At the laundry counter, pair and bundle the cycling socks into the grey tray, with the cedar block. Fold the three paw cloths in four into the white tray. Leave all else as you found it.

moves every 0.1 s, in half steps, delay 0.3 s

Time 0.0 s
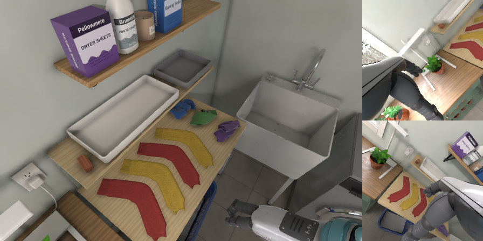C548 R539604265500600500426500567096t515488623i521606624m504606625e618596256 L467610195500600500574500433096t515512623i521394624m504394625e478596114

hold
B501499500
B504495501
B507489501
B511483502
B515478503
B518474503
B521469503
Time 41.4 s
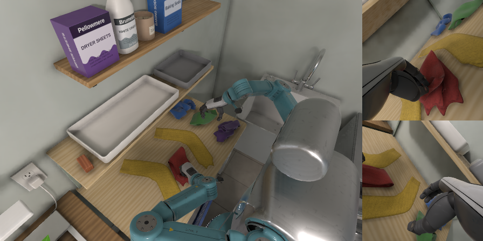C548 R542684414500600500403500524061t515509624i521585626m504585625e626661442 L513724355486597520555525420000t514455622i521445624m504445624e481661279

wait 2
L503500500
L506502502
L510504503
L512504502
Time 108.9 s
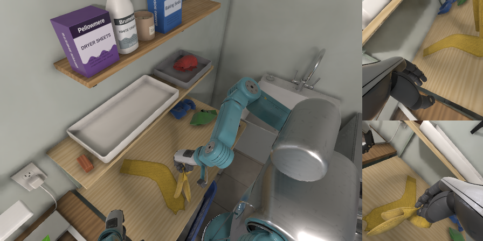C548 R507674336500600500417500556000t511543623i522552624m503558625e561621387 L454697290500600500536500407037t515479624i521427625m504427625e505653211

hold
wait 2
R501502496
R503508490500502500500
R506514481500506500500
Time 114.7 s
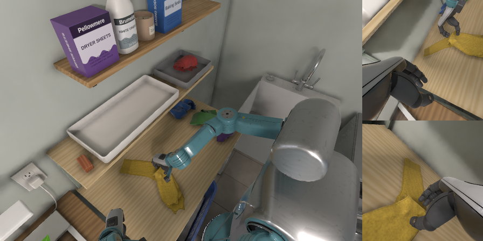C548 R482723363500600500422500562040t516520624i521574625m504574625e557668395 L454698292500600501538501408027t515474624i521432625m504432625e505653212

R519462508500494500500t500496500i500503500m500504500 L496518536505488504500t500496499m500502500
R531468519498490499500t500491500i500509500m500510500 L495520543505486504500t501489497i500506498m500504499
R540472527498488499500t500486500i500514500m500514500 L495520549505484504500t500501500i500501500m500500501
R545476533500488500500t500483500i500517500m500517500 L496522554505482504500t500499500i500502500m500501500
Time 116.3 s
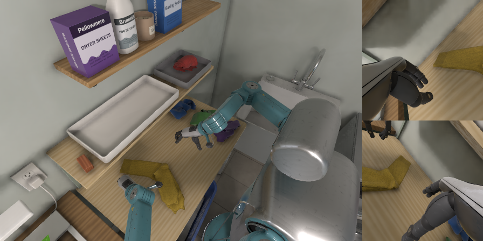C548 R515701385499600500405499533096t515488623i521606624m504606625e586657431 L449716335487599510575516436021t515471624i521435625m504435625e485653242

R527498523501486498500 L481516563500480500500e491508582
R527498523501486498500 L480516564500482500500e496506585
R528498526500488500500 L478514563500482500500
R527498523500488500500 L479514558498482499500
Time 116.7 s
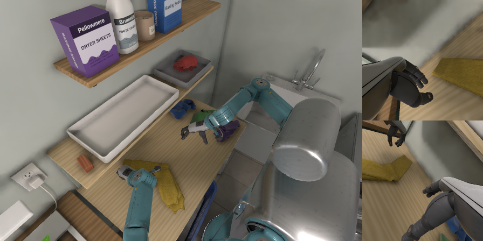C548 R523700391500600500403500523096t515488623i521606624m504606625e598656437 L445720348486599509584517449022t515471624i521435625m504435625e481657258

R523498519498488499500 L480514554500482497500
R517498514498492499500 L481514547498484496500
R512498510500494500500 L485516537498488493500
R508500506 L487516528495490490500
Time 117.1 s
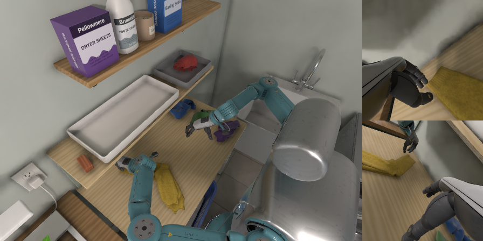C548 R529699396500600500401500514096t515488623i521606624m504606625e608656440 L440723361486599506591515461022t515471624i521435625m504435625e481659277

R503500503 L489516519496492489500
L491514513496494489500
L492510512498496490500
L495506509498496493500
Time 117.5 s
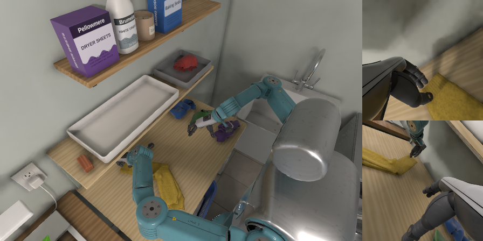C548 R531699398500600500400500510096t515488623i521606624m504606625e613656441 L437726369493600502595508469022t515471624i521435625m504435625e484662290

L498506506498498496500
L499504502500500497500
hold
hold
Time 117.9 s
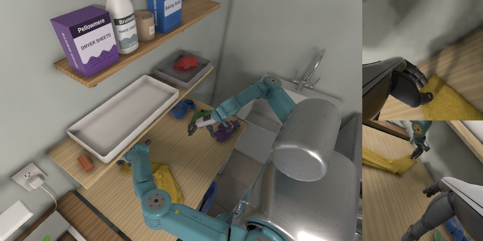C548 R531699398500600500400500510096t515488623i521606624m504606625e613656441 L436728371499600500596501472022t515471624i521435625m504435625e487664297

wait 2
L500502500
L500504500
L500506500
L500506500
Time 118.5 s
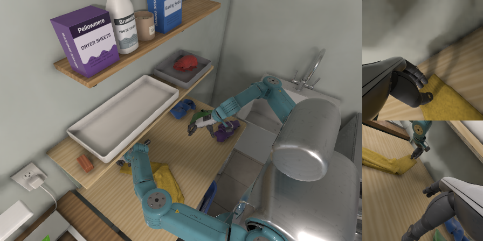C548 R531699398500600500400500510096t515488623i521606624m504606625e613656441 L436729371500600500596500472022t515471624i521435625m504435625e487664297

L500506500
L500504500
L500504500
L500504500
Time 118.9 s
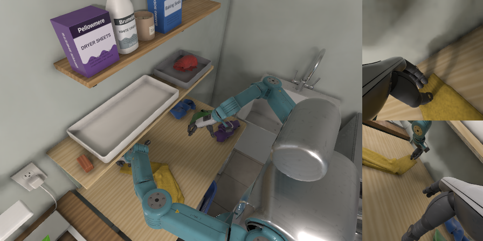C548 R531699398500600500400500510096t515488623i521606624m504606625e613656441 L436730371500600500596500472022t515471624i521435625m504435625e487665298

L500504500
L502504501t500498500i500501500m500502500
L503504500t501496500m500501500
L504506498t501487496i500507498m500504498
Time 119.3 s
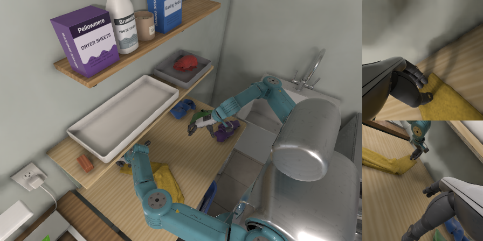C548 R531699398500600500400500510096t515488623i521606624m504606625e613656441 L436731371500600500596500472022t515471624i521435625m504435625e487665298

L504506498t503476491i499515495m500508497
L504506498t503471487i499519493m500510496
L504504498i499514494m500508497
L504502498t503480490i500515494m500506498
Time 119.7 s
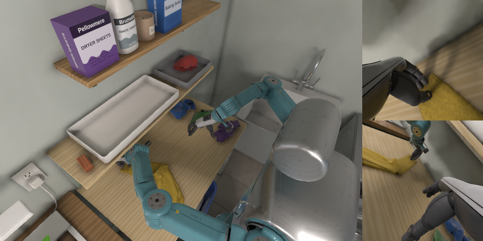C548 R531699398500600500400500510096t515488623i521606624m504606625e613656441 L437731371500600500596500472010t516463622i521439624m504438624e487665298

L504504498t503480490i500516494
L504506498t503479489i499517493m500505499
L504506498t503479489i498518493m500505499
Lt503478489
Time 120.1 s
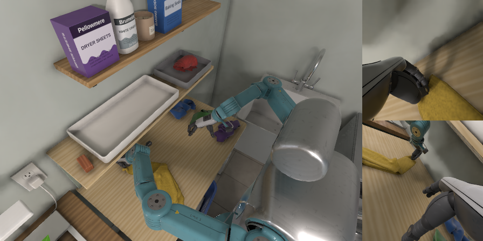C548 R531699398500600500400500510096t515488623i521606624m504606625e613656441 L437731371500600500596500472000t516455620i522443623m504446621e487665297

Li498519492m501505498
Lt503483491m501506498
Lt504482491i498515493
Li502517492
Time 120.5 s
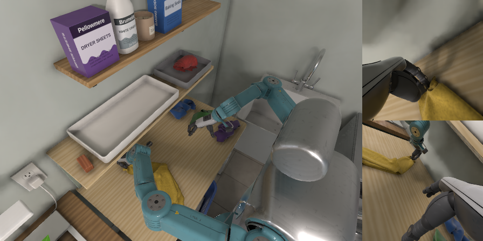C548 R531699398500600500400500510096t515488623i521606624m504606625e613656441 L438731371500600500596500472000t516449618i523448622m504448622e487665296

Lt507481490
Lm501507497
Li502519491
hold
hold
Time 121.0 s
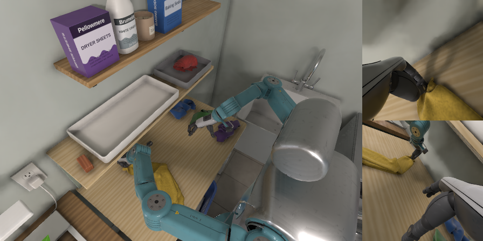C548 R531699398500600500400500510096t515488623i521606624m504606625e613656441 L438731371500600501596500472000t512449619i517446624m504448623e487665296

Lm500508497
Lt505481489i497516492
hold
L501500498500500500500m500508496
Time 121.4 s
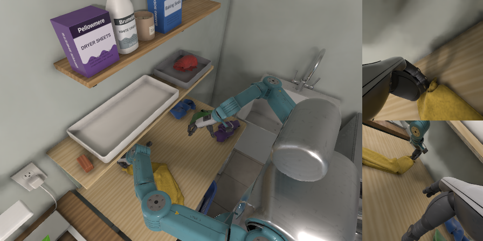C548 R531699398500600500400500510096t515488623i521606624m504606625e613656441 L438731370500600500596500472000t514448619i523449623m505448623e487665296

L505498497500502503500
L511492493502504510500i499518491
L516482490504506514500
L519470487506508518500
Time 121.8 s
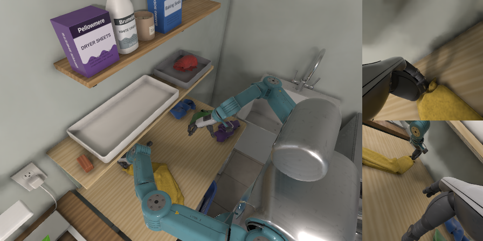C548 R531699398500600500400500510096t515488623i521606624m504606625e613656441 L438731371500600501596500472000t514449619i521448624m505448623e487665296

L523464485507510522500
L527464484509510523500
L528466482509510521500t502511505i500498501m500498502
L518478489505508512500t502508505i500500501m500501502
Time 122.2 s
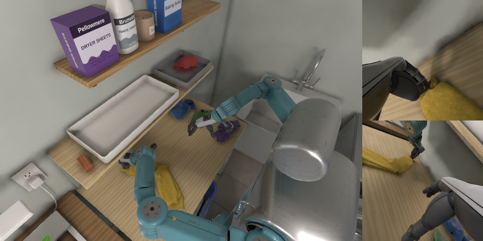C548 R531699398500600500400500510096t515488623i521606624m504606625e613656441 L441727369490599504594511468000t513449619i521448624m504448623e484663289

Lt502507505i500502501m500502502
Lt501505504i500504500m500504501
L500500500500500500500t502502501i500505498m500502499
L500500500t501506501i500501499m500498499
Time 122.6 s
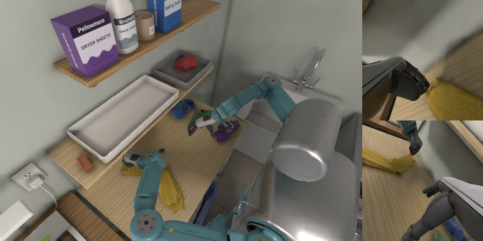C548 R531699398500600500400500510096t515488623i521606624m504606625e613656441 L445720366476596511589526463000t514451621i521445625m504448625e482661280

L496502502500498497500t501518502i501488501m500487501
L493506505497496495500t501530502i501481500m499475502
L489510507496492492500t500528502i500481500m500482500
L486512507496492489500t500517500i499487499m500487498
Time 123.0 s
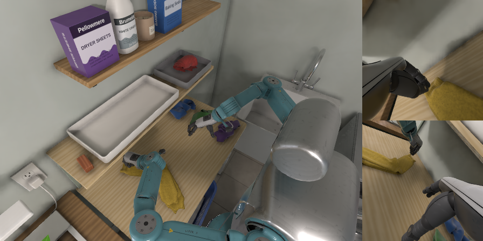C548 R531699398500600500400500510096t515488623i521606624m504606625e613656441 L445720366476596511589527462000t514451622i522445626m504448626e482661280

L486512507495492488500i499494499
L488514508495492488500t501502500i499499499
L489514507495492488500
L490514505496494486500
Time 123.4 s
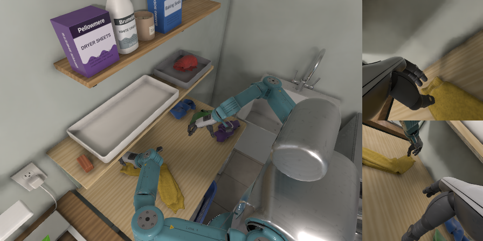C548 R531699398500600500400500510096t515488623i521606624m504606625e613656441 L443722367481598508592520466040t515481625i522425626m504427626e482661284

L490514505496496486500
L492512504496498489500
L495510503496498489500
L497508503498498490500
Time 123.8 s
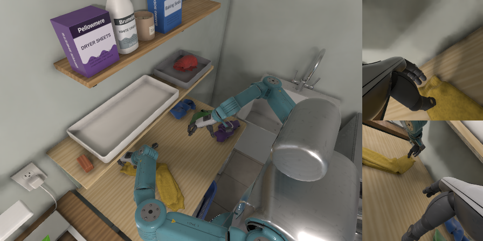C548 R531699398500600500400500510096t515488623i521606624m504606625e613656441 L441725368491600503595510471044t515483625i521424625m504423625e484662289

L497506503
hold
hold
hold
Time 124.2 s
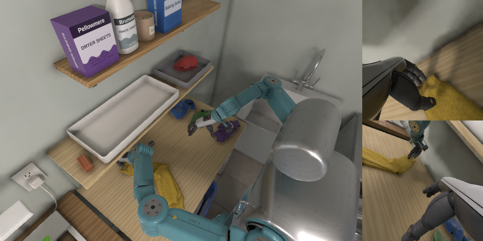C548 R531699398500600500400500510096t515488623i521606624m504606625e613656441 L440728369499600500596501472044t515483625i521424625m504423625e485663292

L500502500
L500504500
L500506500
L500506500
L500506500
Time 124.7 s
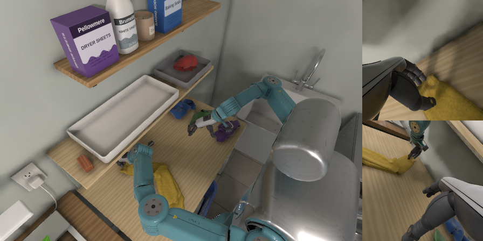C548 R531699398500600500400500510096t515488623i521606624m504606625e613656441 L440728369500600500596500472044t515483625i521424625m504423625e485664293

L500506500
L500506500
L500504500
L500504500
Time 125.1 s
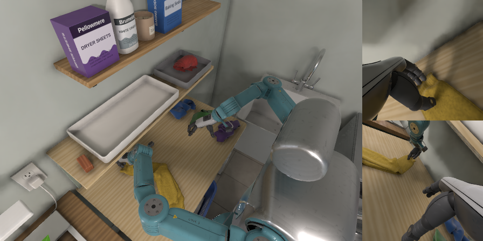C548 R531699398500600500400500510096t515488623i521606624m504606625e613656441 L440729369500600500596500472044t515483625i521424625m504423625e485665293

L500506500
L500506500
L500506500t500498500m501501500
L500506500498500499500t500495499i500502500
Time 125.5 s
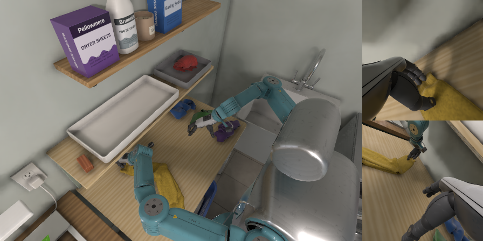C548 R531699398500600500400500510096t515488623i521606624m504606625e613656441 L440730369500600500596500472044t515483625i521424625m504423625e486665293

Lt500488498i500506499m500503499
Lt501483497i500510499m500505499
Lm500505499
L501506498t501493499m500504500
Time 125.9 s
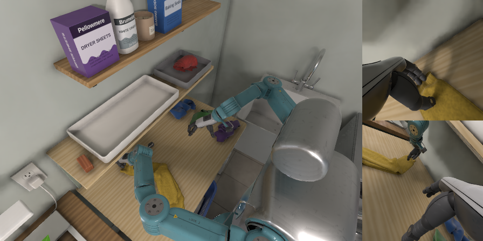C548 R531699398500600500400500510096t515488623i521606624m504606625e613656441 L440731369500600500596500472041t515480624i521425625m504424625e486665294

Lt500500501m500503500
L502506501t499503502i500500501m500502501
L502508501t499504501i500499501
L503508500m500501501
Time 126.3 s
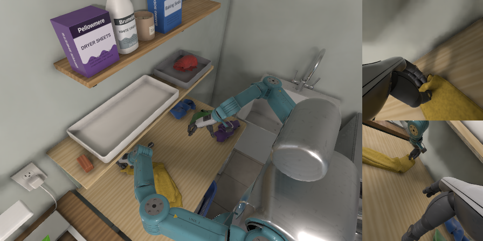C548 R531699398500600500400500510096t515488623i521606624m504606625e613656441 L440731369500600500596500472020t516466622i521434624m504430624e486666294

Li500499501m500501501
Lt500502501
Lt500504501i500497500m500499500
L503508500t500507501i500494500m500497500
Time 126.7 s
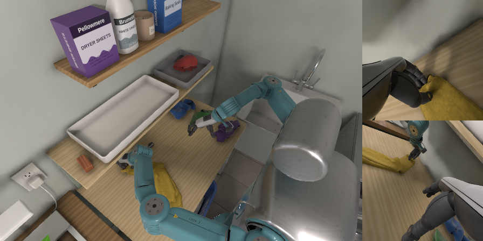C548 R531699398500600500400500510096t515488623i521606624m504606625e613656441 L440731369499600500596501472022t515470623i521435625m504432625e486666294

hold
L501506498t500507501i500495501m500497501
Lt500503501m500499501
Lt500498500i500499500
Lt500492499i500503500m500501500
Lt501488497i500506499m500503499
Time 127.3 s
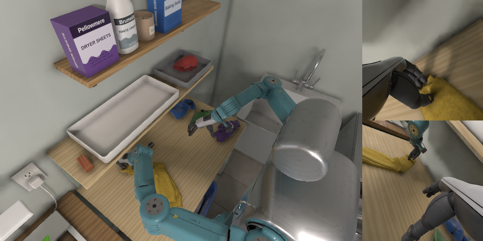C548 R531699398500600500400500510096t515488623i521606624m504606625e613656441 L440731369500600500596500472030t515475624i521430625m504430625e486666294

Lt501489497i500506499
Lt501485496i500510498m500506499
L503508500t501487496i500509498m500505499
Lt502481493i500513496m500508498
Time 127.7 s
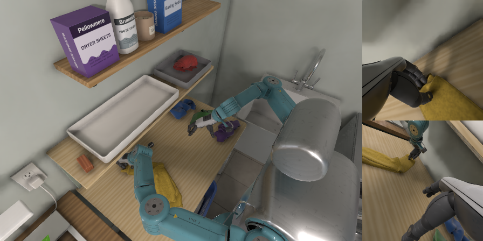C548 R531699398500600500400500510096t515488623i521606624m504606625e613656441 L440731369500600500596500472020t516468623i521433624m504432624e486666294

Lt501487495m500507499
Lt501492497i499507498m500504500
Lt500495499i499506499
L500508500t500499501i500503500m500500501
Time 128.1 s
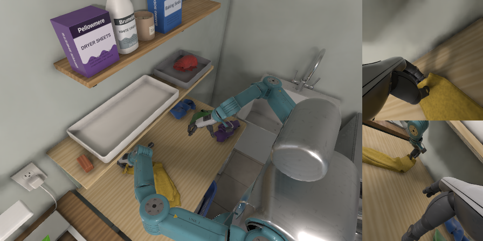C548 R531699398500600500400500510096t515488623i521606624m504606625e613656441 L440731369500600500596500472001t517456620i521441623m504439623e486666294

Lt500501501i500502500
L501508498t500501501i500501500
Lt500501501
Lt500496499i500504499m500501500
Lt501490496i500507498m500503499
Lt502481491i499514495m500506498
Lt503478489i499516494m500508497
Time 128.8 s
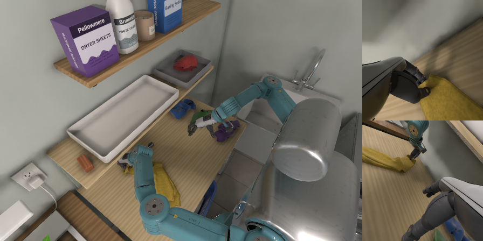C548 R531699398500600500400500510096t515488623i521606624m504606625e613656441 L440731369500600500596500472002t516458622i521442624m504441624e486666294

L503506500t503475487i499518492m501508497
Lt503474486i499519492m501508497
L501508498
Lt504473486i501520492
Lm500508497
Li500521491m500508496
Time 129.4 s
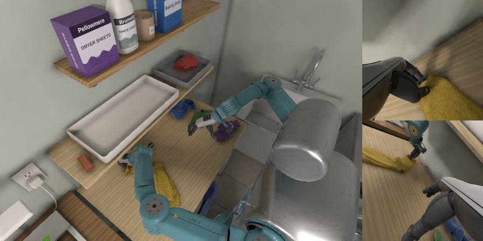C548 R531699398500600500400500510096t515488623i521606624m504606625e613656441 L440731369500600500596500472000t515457622i519442624m505444623e486666294

Lt503474486i493518492m500509496
Li492515493
Lt504473486
Li493517492
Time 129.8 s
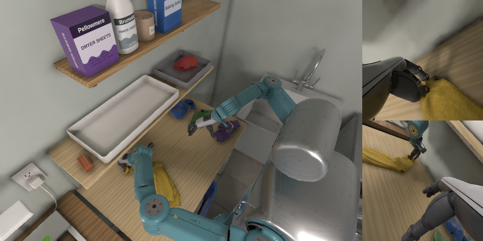C548 R531699398500600500400500510096t515488623i521606624m504606625e613656441 L440731369500600500596500472000t516455621i528446624m504444623e486666294

L500500500500500500500m501510496
L503500500502500501500t504473485
L505500497502502504500
L512492492502504510500t504472485
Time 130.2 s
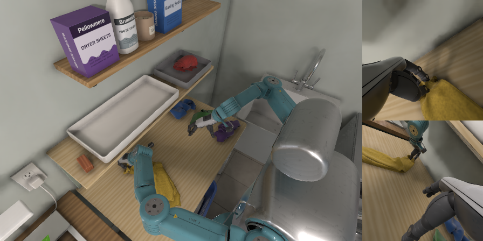C548 R531699398500600500400500510096t515488623i521606624m504606625e613656441 L440731369500600500596500472000t516455622i529447624m504444624e486666294

L516480490504508514500m501511495
L520470488507510519500
L523464488509510523500
L526464485509512523500
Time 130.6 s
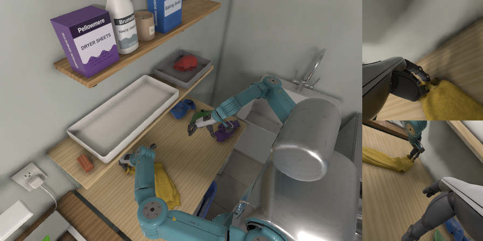C548 R531699398500600500400500510096t515488623i521606624m504606625e613656441 L442730368494600502595506470000t516455622i529447624m504444624e485665291

L527468484509514521500
L531470482507514519500
L534470482507514516500e494486461
L535472480507516514500
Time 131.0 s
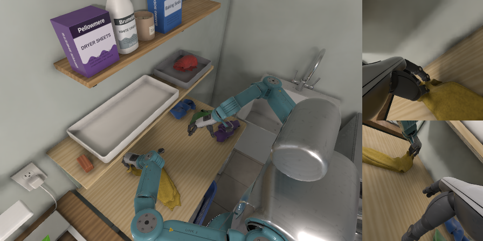C548 R531699398500600500400500510096t515488623i521606624m504606625e613656441 L446722365478597509590524463000t516454622i529447624m504444624e482663281

L537474479508516512500
L536478476507516511500
L538482477504516508500
L538486477502514504500
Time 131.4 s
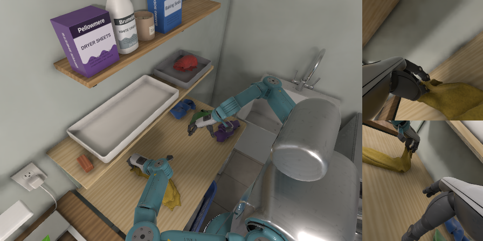C548 R531699398500600500400500510096t515488623i521606624m504606625e613656441 L453715361468593518581537455000t516454622i529447624m504444624e481661272

L539488476500514500500e501488464
L539490476498514499500e503488469
L541492477498514499500e503490469
L540496474498512496500
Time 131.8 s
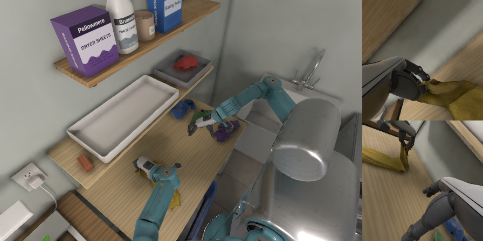C548 R531699398500600500400500510096t515488623i521606624m504606625e613656441 L461711356466591525574542448000t516454622i529447624m504444624e481660263

L539498476495512493500
L538502477492512494500
L539508476492512494500
L539512476492512491500
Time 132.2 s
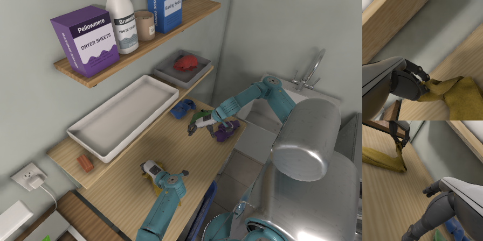C548 R531699398500600500400500510096t515488623i521606624m504606625e613656441 L470710351470592527569540440000t516454622i529447624m504444624e481658256

L539512478492512491500e504492483
L537514479491512492500e503490484
L537516479491512492500
L535522480491510492500
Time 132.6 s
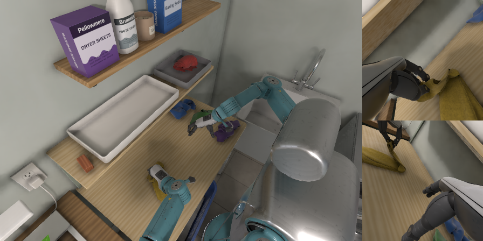C548 R531699398500600500400500510096t515488623i521606624m504606625e613656441 L479712346477594524566533432000t516454622i529447624m504444624e482657250

L532526480491508492500
L531530482491510492500
L531530482491510492500
L530528483491508492500
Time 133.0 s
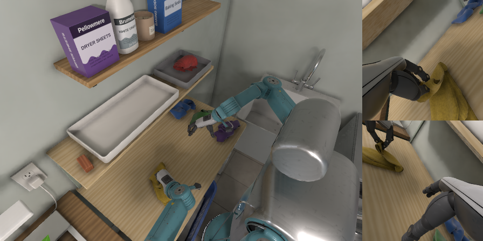C548 R531699398500600500400500510096t515488623i521606624m504606625e613656441 L487716341484597519561525425000t516454622i529447624m504444624e483657247

L524526487492506494500
L519520490494506495500
L512512492
L505506497498502499500
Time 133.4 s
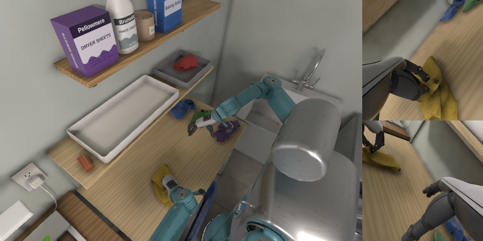C548 R531699398500600500400500510096t515488623i521606624m504606625e613656441 L494722337490599513558517420000t516454622i529447624m504444624e483659246

hold
hold
L500500500
hold
